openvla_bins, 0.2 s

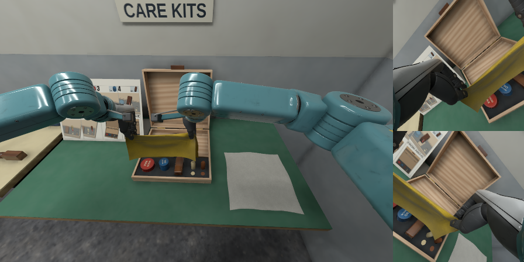R -16 7 484, 0 74 68, 0 -68 74, 0, tips 16 34 124, 18 47 124, 6 44 124. L -217 6 484, 0 74 68, 0 68 -74, 0, tips 16 -29 123, 23 -42 123, 5 -41 122. Base. Head 0 43. Camera 1335, 0 -74 -68

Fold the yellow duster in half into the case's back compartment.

128 128 128 128 128 128 0 128 128 128 128 128 128 128 128 128 128 128 128 128 128 128 0 128 128 128 128 128 128 128 128 128 125 124 121 128 128
